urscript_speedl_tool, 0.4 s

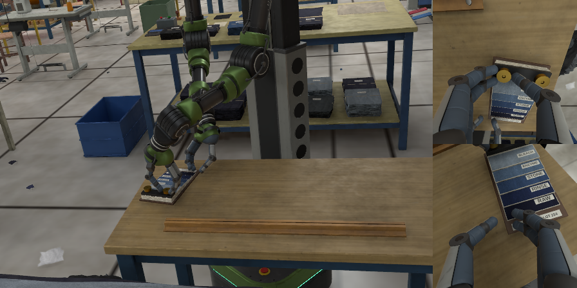R -156 781 1449, -37 76 -53, -82 -1 57, 24, tips 0 -21 145, 12 20 147, -12 20 146. L -246 763 1301, 3 100 -1, -95 3 31, 22, tips 0 20 145, 12 -20 146, -12 -19 146. Base. Camera 1670, -5 44 90, 99 12 0

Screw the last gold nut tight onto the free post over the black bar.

speedl(in_tool([0.000, 0.000, 0.000, 0.00, 0.00, 0.00]), a=5) # right
rq_move(201) # right
set_thumb([0.000, 0.000, 0.000]) # right
set_index([0.000, 0.000, 0.000]) # right
set_middle([0.000, 0.000, 0.000]) # right
speedl(in_tool([-0.002, 0.003, 0.012, 0.00, 0.00, 0.00]), a=5) # left
rq_move(206) # left
set_thumb([0.000, 0.003, 0.001]) # left
set_index([0.000, 0.000, 0.000]) # left
set_middle([0.000, 0.000, 0.000]) # left
set_base([0.000, 0.000, 0.000])
